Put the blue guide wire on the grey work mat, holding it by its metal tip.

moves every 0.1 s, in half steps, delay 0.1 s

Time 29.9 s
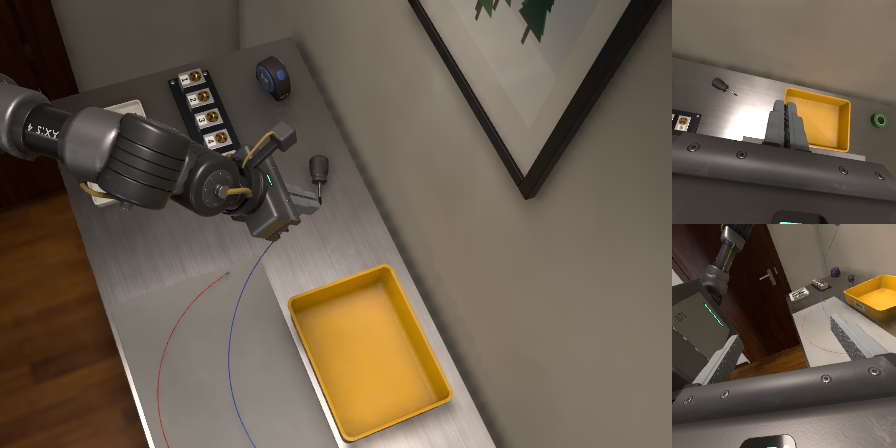C562 R494752240466507594593517532110e498806164 L515742381560576526540500408003e416695383

L464604517487500529500e508522511
L463602514487500529500
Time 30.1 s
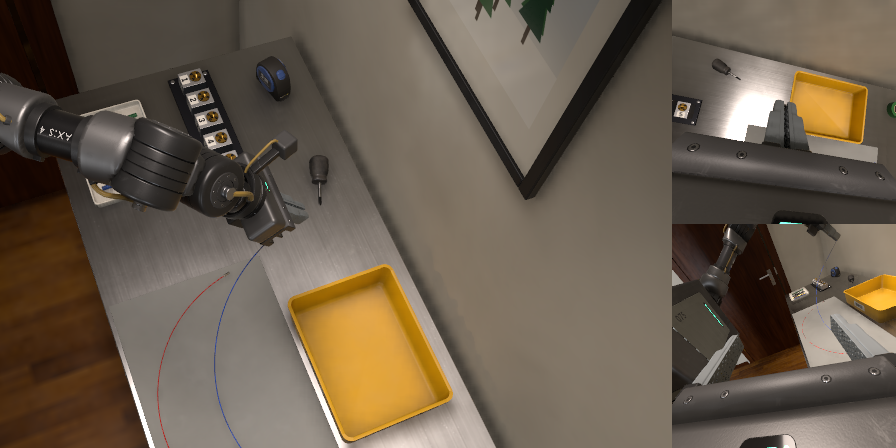C562 R494752240466507594593517532110e498806164 L511753383552583522540500408003e417697384

L463606514489500528500
L466606513490502527500
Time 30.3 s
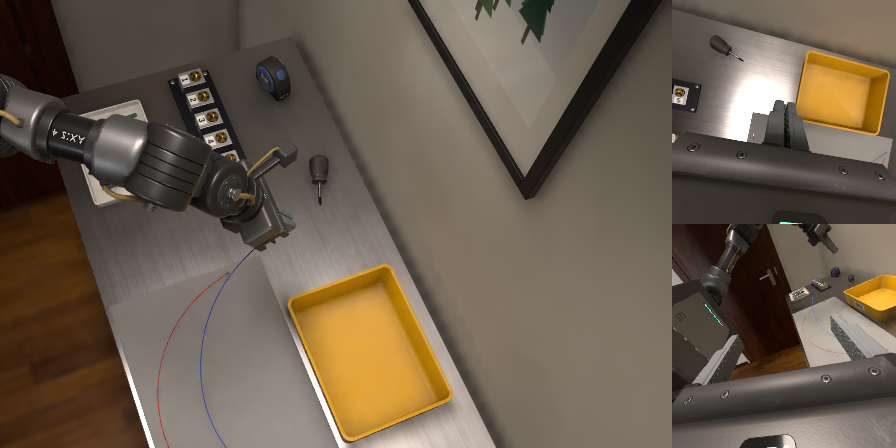C562 R494752240466507594593517532110e498806164 L507764384543588518540500408003e419702386

L467606507490504524500
L470604502490504522500
